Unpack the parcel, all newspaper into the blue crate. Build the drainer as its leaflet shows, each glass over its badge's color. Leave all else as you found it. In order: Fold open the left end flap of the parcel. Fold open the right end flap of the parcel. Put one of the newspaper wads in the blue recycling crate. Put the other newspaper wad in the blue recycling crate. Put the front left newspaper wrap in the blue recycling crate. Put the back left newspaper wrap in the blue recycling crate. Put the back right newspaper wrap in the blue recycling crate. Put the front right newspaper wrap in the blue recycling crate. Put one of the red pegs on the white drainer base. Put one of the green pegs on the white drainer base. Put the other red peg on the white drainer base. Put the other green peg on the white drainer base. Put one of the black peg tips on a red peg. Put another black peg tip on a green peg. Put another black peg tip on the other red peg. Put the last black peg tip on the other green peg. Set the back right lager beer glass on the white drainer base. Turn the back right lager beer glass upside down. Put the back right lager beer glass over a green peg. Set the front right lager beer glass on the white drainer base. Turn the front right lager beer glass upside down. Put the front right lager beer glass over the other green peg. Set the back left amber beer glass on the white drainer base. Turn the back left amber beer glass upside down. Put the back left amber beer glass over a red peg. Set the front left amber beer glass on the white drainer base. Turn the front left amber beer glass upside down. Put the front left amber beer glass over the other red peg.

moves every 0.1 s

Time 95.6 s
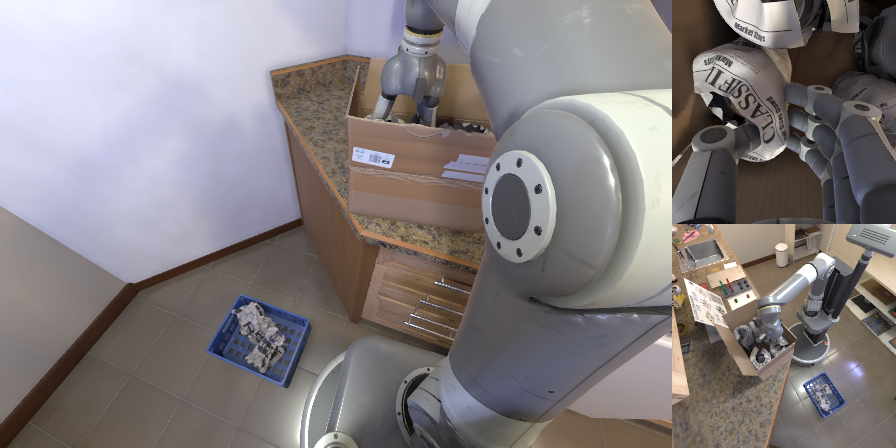C553 R534583373500600501600500501000t500492672i530508675m500514676r470509675e537524274

R500454499507500501500r500496499
R501451500507500501500i500497499
R503450501509500501500t500511495i500497499m500490497r500495499
R504448502511500501500i500497499m500489497
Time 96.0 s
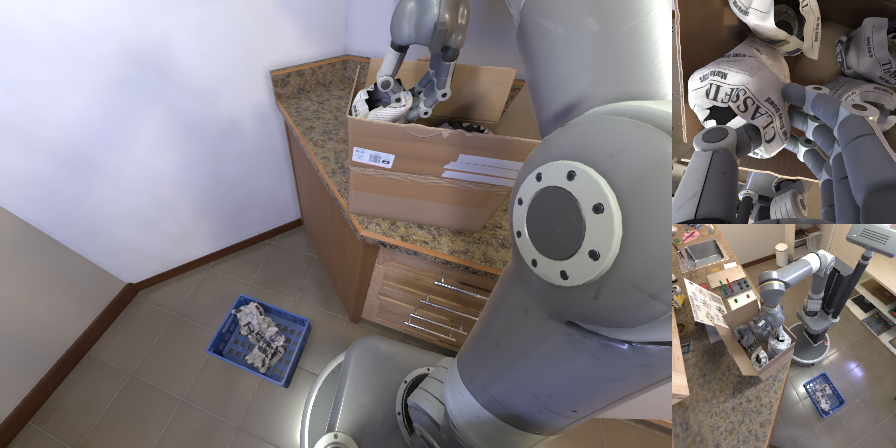C553 R535561374499599514600501501000t500492672i530506675m500514677r470506675e540523270

R507446501513500500500t500511495
R508446503515500500500i500497499m500488496
R508445504516500501500t500512494r500498499
R509444505516500501500
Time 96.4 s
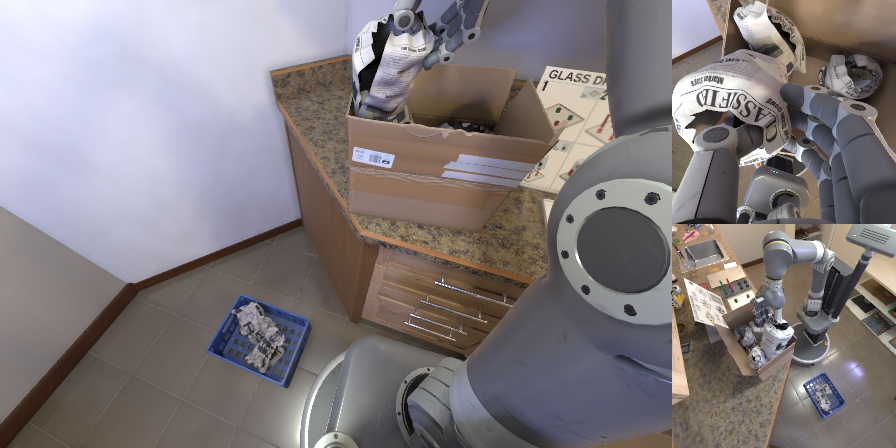C553 R538537375498594535600502501000t500492673i530504674m500514678r470504675e543522266

R510444505516500500500
R509448505515500500500
R506468503509500500500
R502490502
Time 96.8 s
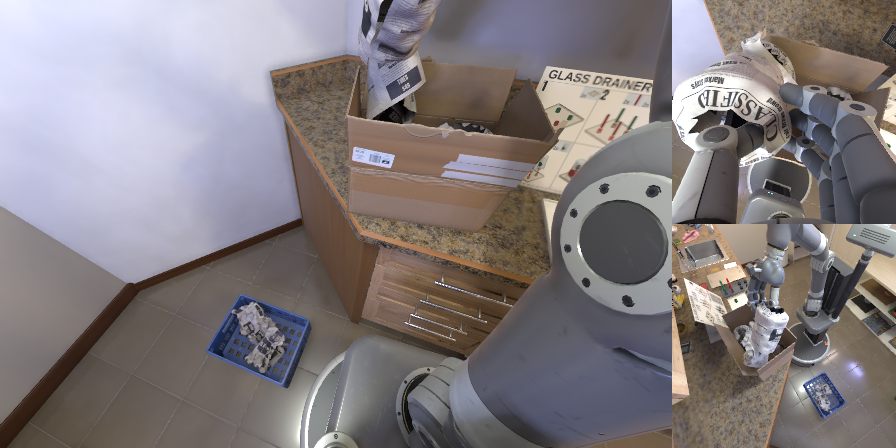C553 R541516377498585552600502502000t500493673i530503674m500514678r470503674e543522267

R499500502501500500500
hold
Ri500499500
hold
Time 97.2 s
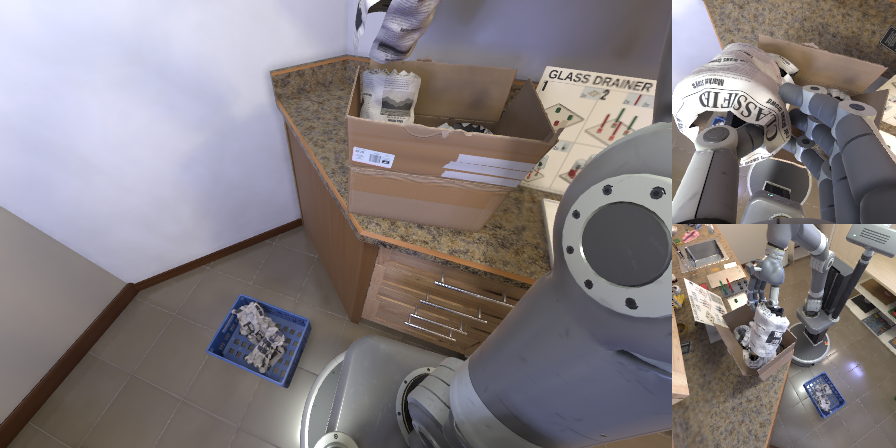C553 R541516378498585553600502502000t500493673i530503674m500514678r470503674e543522267

hold
hold
Rm500487496
hold
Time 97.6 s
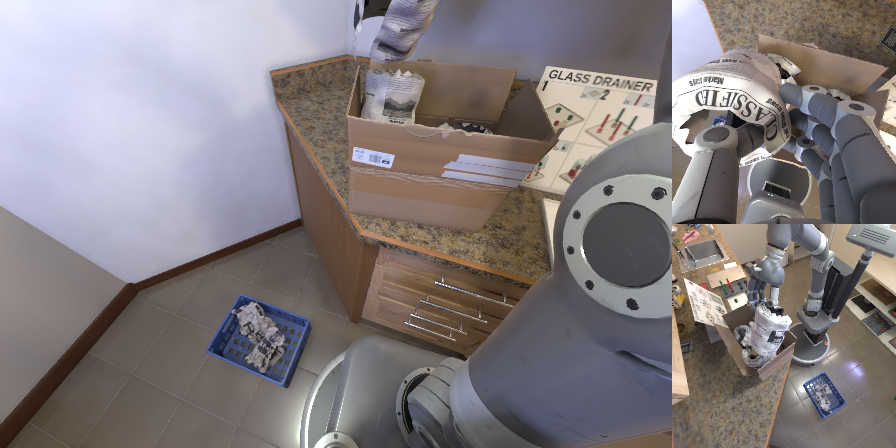C553 R541516378498585553600502502000t500493673i530503674m500514678r470503674e543522266

hold
Ri500499500
Rt500512494
hold
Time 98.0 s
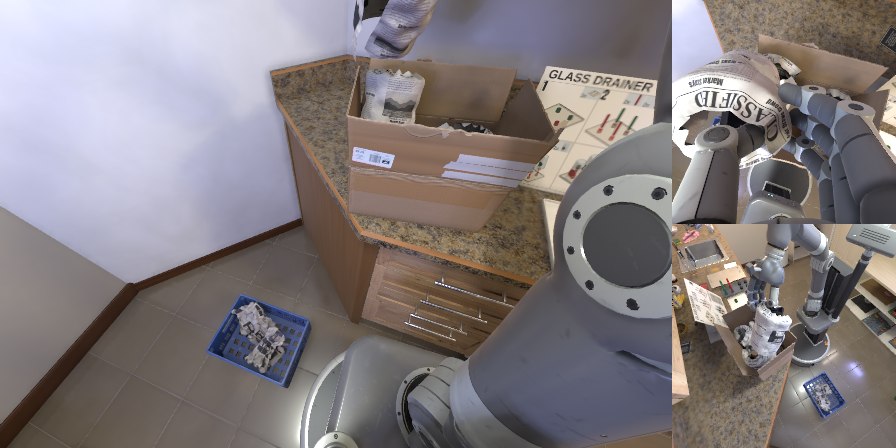C553 R541516378498585553600502502000t500493672i530502674m500514678r470503674e543522266

Rr500499500
hold
Ri500499500
Rm500486495r500499500
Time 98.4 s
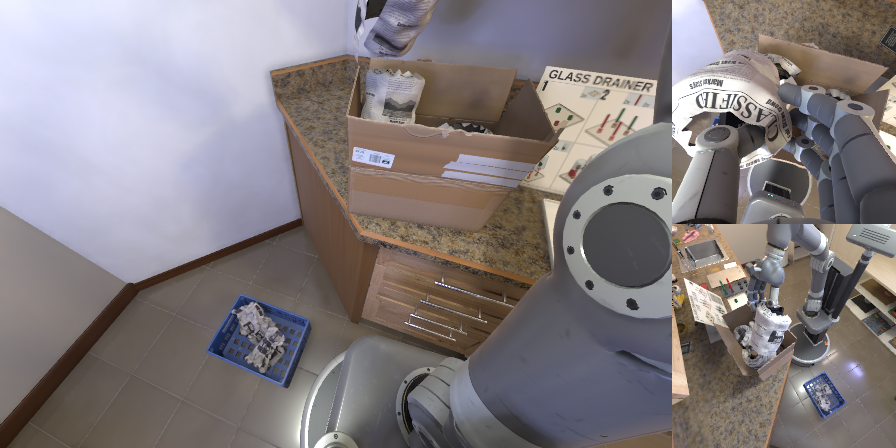C553 R541516378498585553600502502000t500493672i530502674m500514678r470502674e543522266

hold
Rt500512494
hold
hold
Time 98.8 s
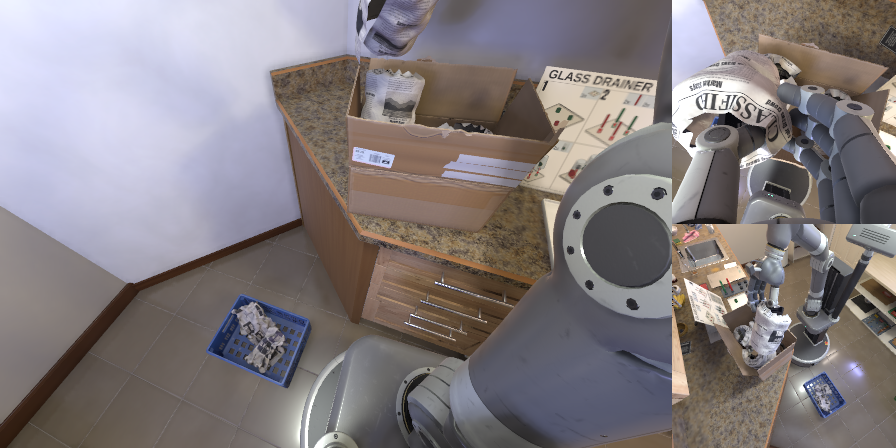C553 R541516378498585553600502502000t500493673i530502674m500515678r470502674e543522266

Rr500499500
hold
hold
hold
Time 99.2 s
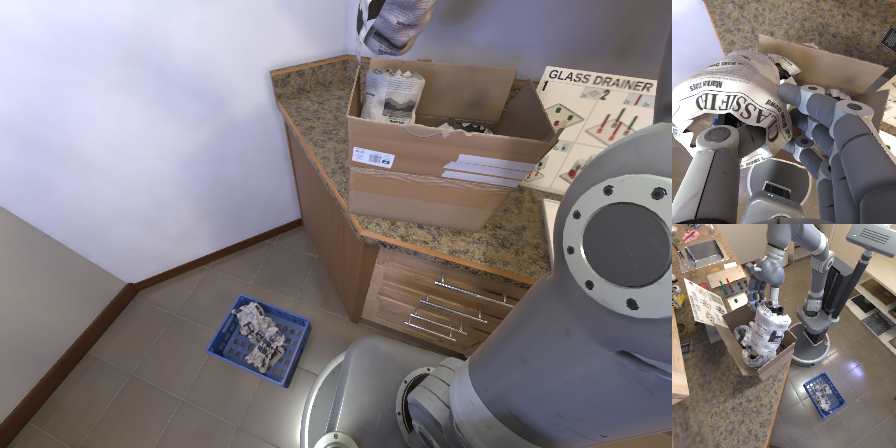C553 R541516378498585553600502502000t500493673i530502674m500515678r470502675e543522266

Rr500499499
hold
R490494498501500502500
R469483493503500504500r500499500
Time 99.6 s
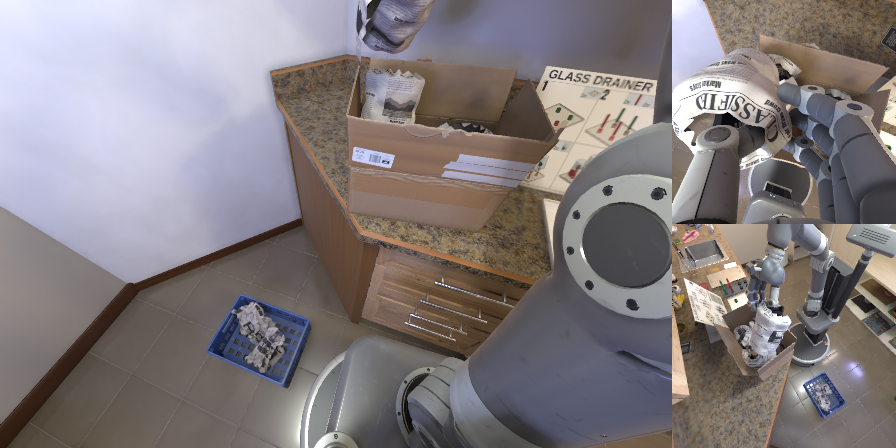C553 R539515377496584553600503502000t500494673i530502674m500515678r470501674e543522266

R451479489503499506500
R442486488500498507500
R441495489497498508500e484503508
R439501488496497508500t500513494m500485495e484503505
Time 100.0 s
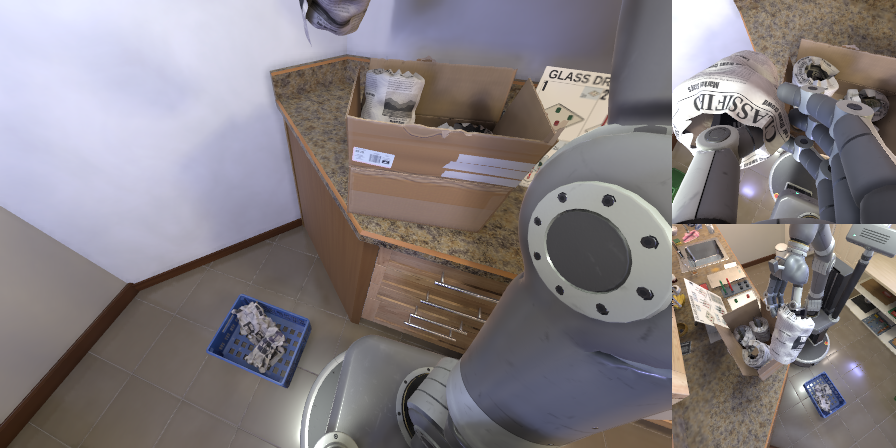C553 R515509372487583554599513503000t500494673i530502674m500515678r470501674e538523269

R441507485496497508500i500499500e491501497
R447514483496497508500
R451521481496497506500
R455527479495498503500i500498499r500498499
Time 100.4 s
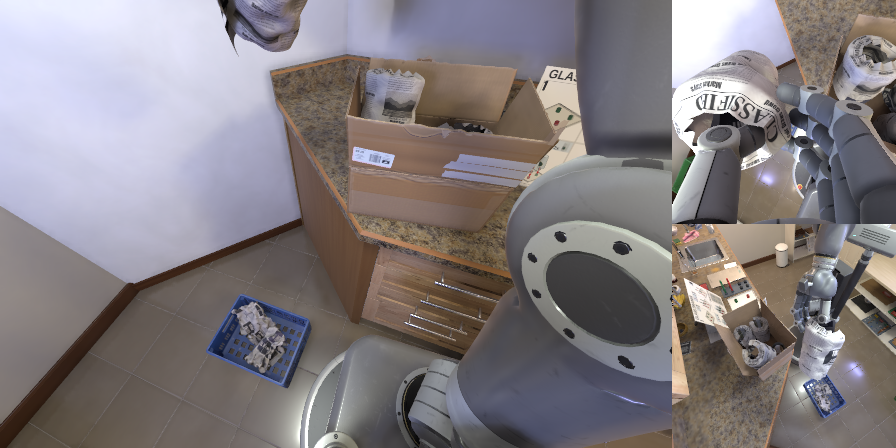C553 R491515365476584548597523506000t500494673i530501674m500515679r470501674e537522265

R457532477493499500500
R460537476493499499500
R463541475493499499500r500499500
R466544473493499500500
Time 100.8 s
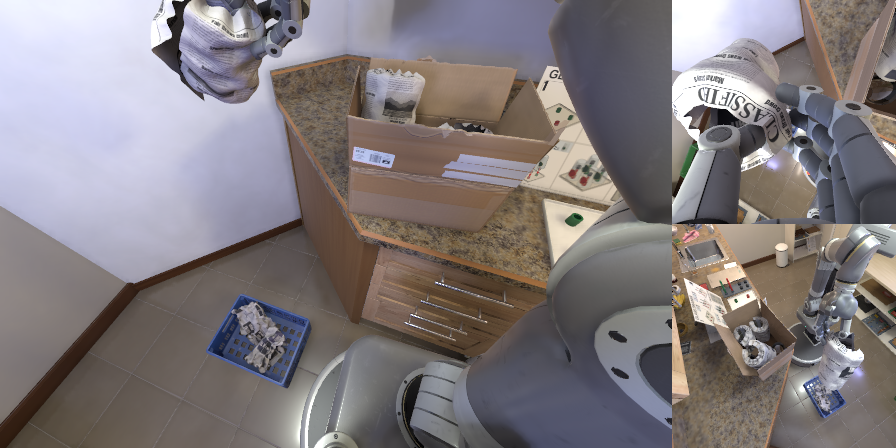C553 R473531354477589539597523505000t500494673i530500674m500515679r470501674e540522260

R466546472493499500500
R466546472493499499500m500484494
R467547473492499499500
R467547473492499500500
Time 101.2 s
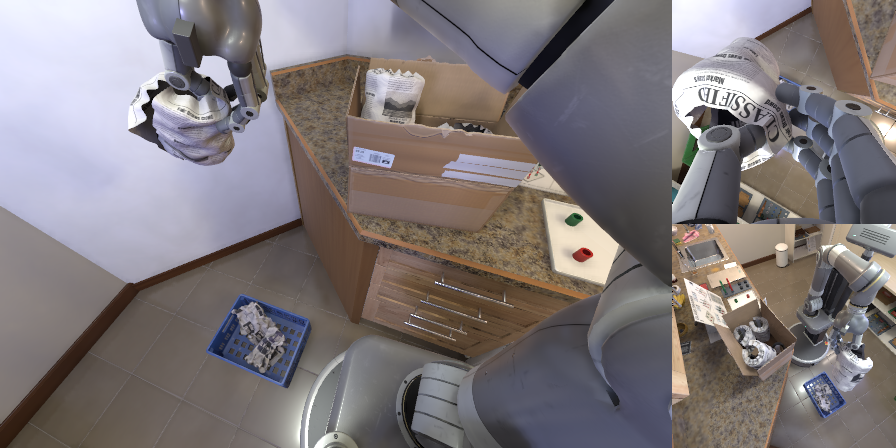C553 R458552341478593529597522504000t500494673i530500674m500515679r470501674e541521258

R469548475493499500500
R471549476493499499500
R473551479493499499500
R475553482494499500500
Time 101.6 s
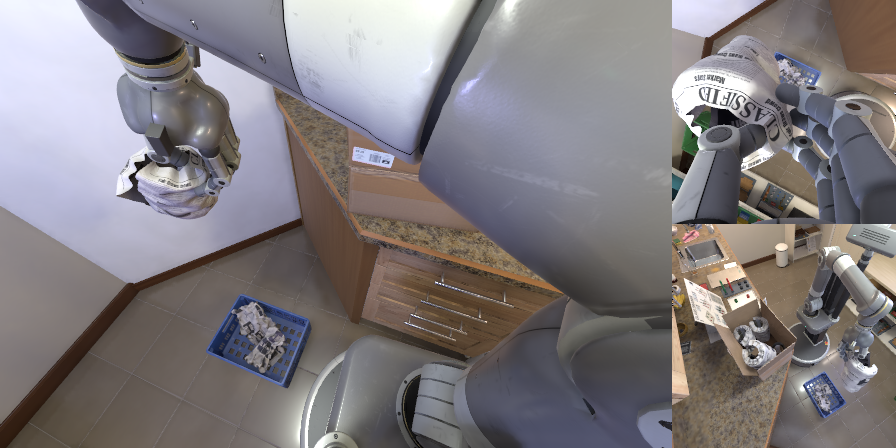C553 R444574330479596519598521502000t500494673i530500674m500515679r470501674e537522259

R478554484495499500500
R481556487
R483558490499500500500
R486559492499500500500
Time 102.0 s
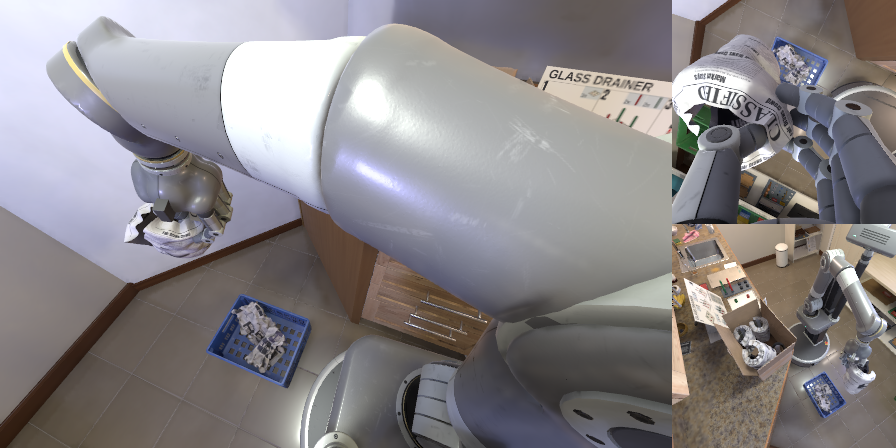C553 R435600324480597514598520502000t500494673i530500674m500515679r470501674e531523260

R488561494499500500500e480504503
R490562497e477505503
R491563497500500500500
R492563499499500500500
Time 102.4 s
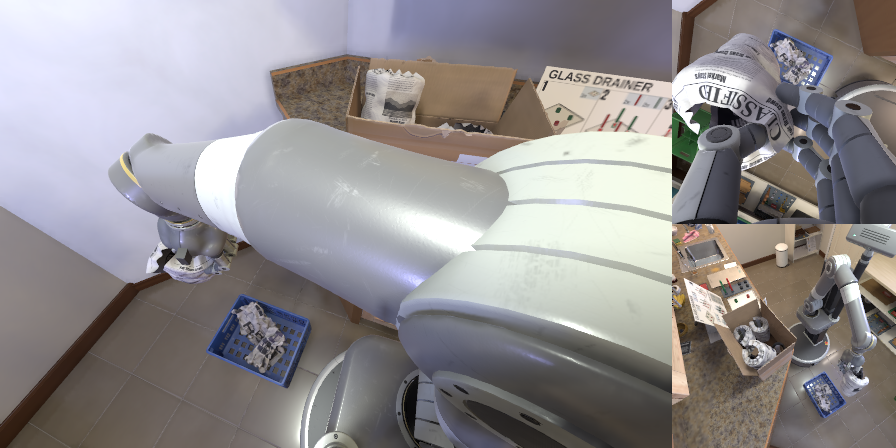C553 R430628322481597512598519502000t500494673i530500674m500515679r470501674e520525262

R492563499
R491563499500499500500
R491563498
R491564499500500500500
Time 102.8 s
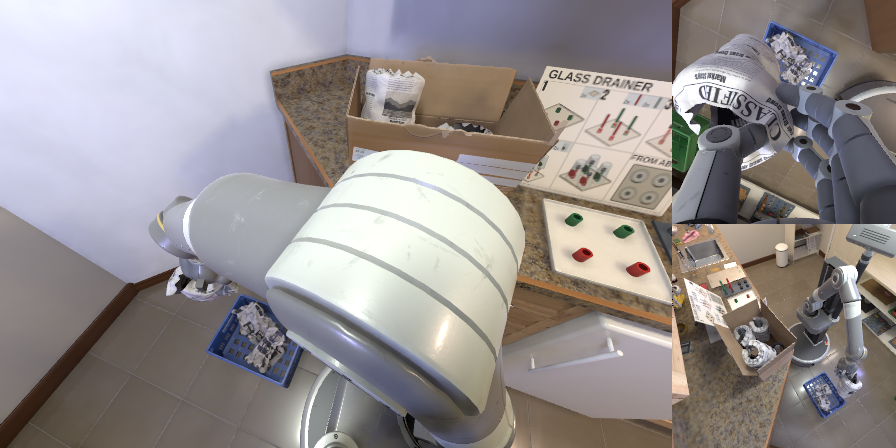C553 R426656320482598511598518502000t500495673i530500674m500515679r470501674e506532267

R492564498499500500500
R491563498
R491563499500500500500
R491563499
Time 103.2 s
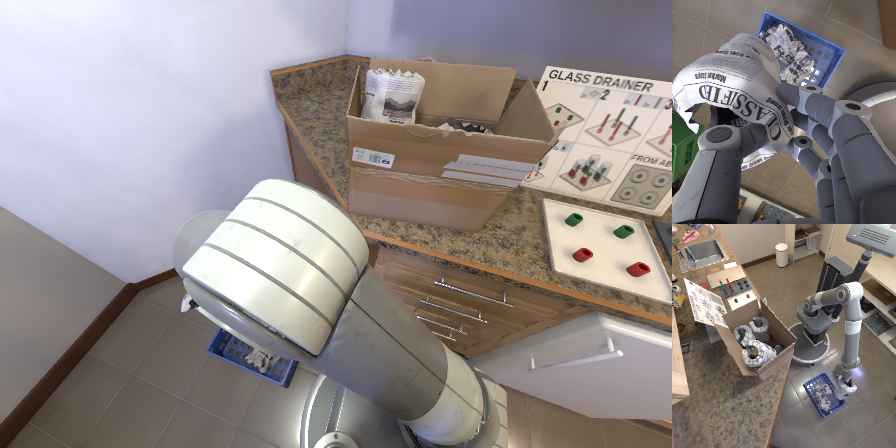C553 R422685319483598509599516501000t500495673i530500674m500515679r470501674e488544275

R491563499500500500500
R491564499500499500500
R491564500499499500500
R491564501
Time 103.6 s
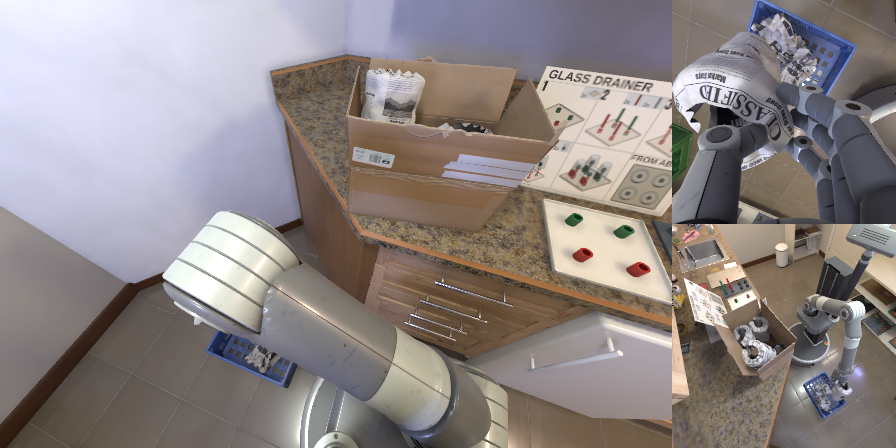C553 R418713318485599508599515502000t500495673i530500674m500515679r470500674e473562282

R492564501500500500500
R493564501
R493564502
R493564503500500500500
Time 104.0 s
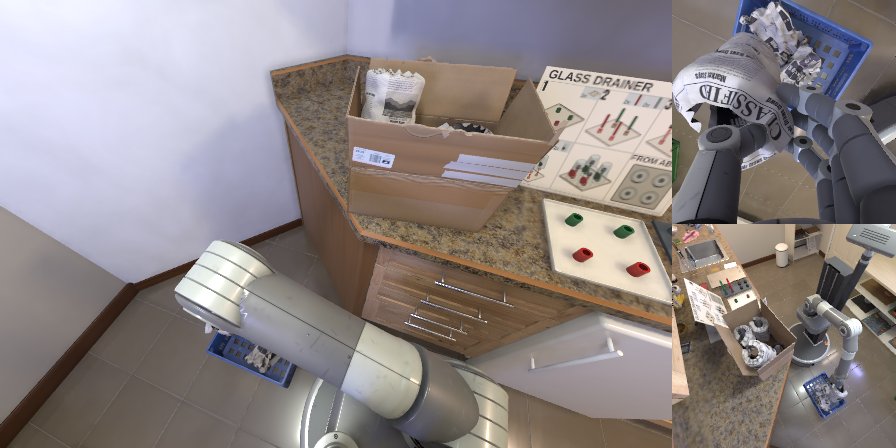C553 R415742318486599507599514501000t500495673i530500674m500515679r470500674e462586288

R493564503m500483494
R494564504
R495564504500499500500
R494564504t500513493
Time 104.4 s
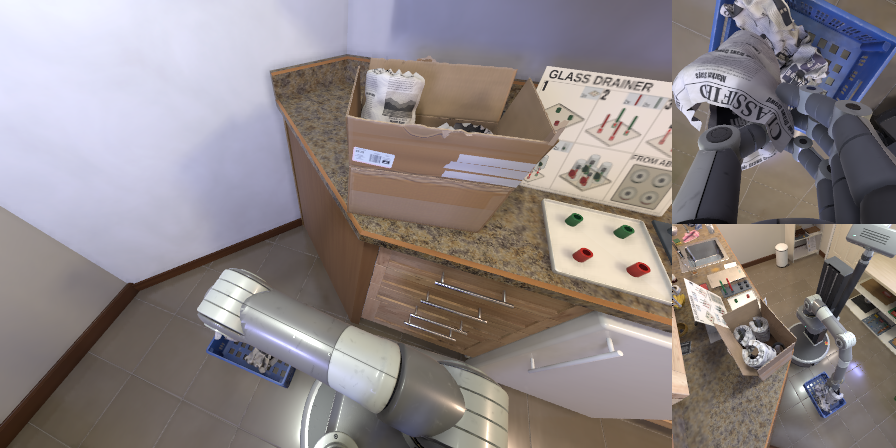C553 R413770319488599506599512501000t500495673i530500674m500515679r470500674e457613290

R494563504e504567504
R495559504
R496550504500500501500
R497529503
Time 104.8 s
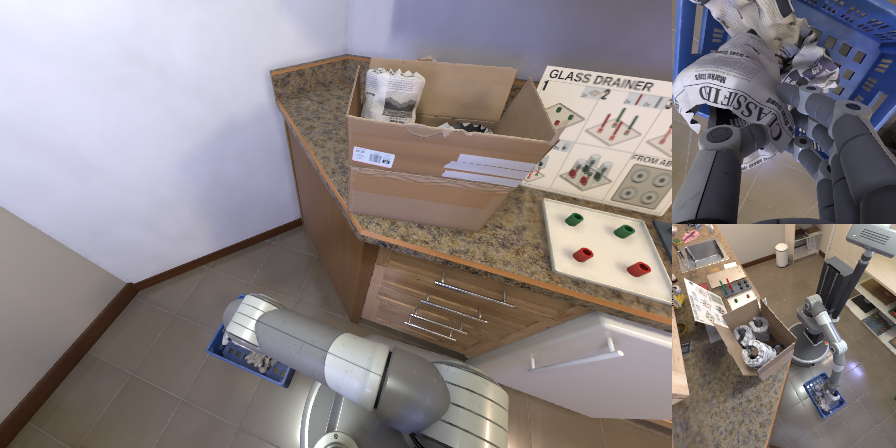C553 R411796320489599505599511501000t500495673i530500674m500516679r470500674e460642290

hold
R499499502
hold
hold
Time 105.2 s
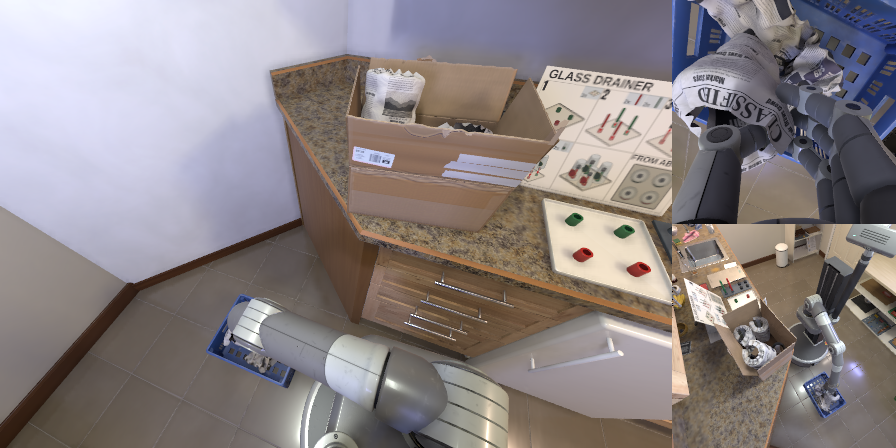C553 R411798320488599506599512501000t500495673i530500674m500516679r470500674e461644290

hold
R499499501
R499499502
hold
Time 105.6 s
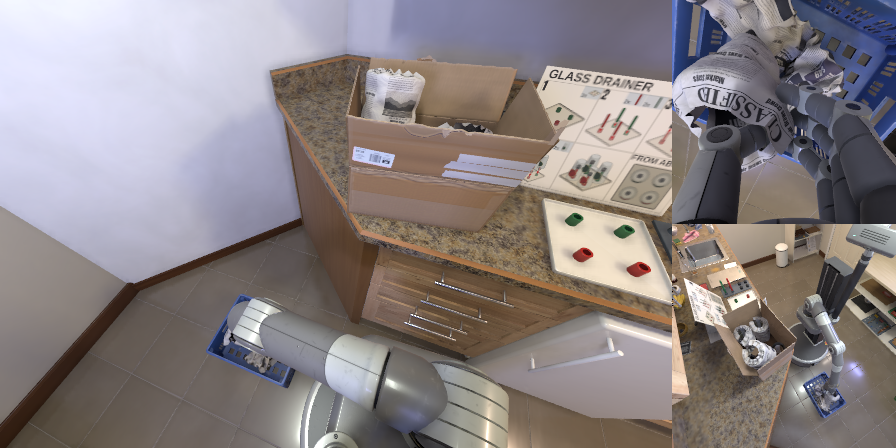C553 R410798321488599506599512501000t500495673i530500674m500516679r470500674e461644290

hold
hold
hold
hold
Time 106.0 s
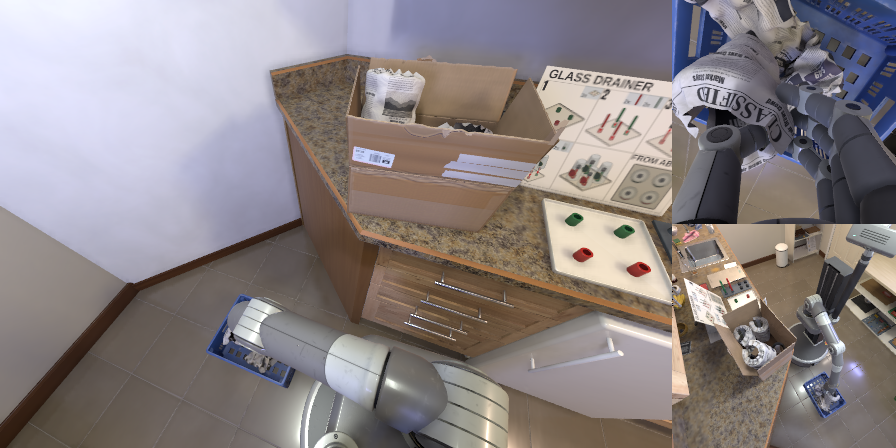C553 R410798321488599506599512501000t500495673i530500674m500516679r470500674e461644290

Rt500512494m500483494
Rt500498500i500513504m500496498r500512504
Rt500473505i500541507m500524501r500540506
Rt500446505i500560505m500544500r500560504
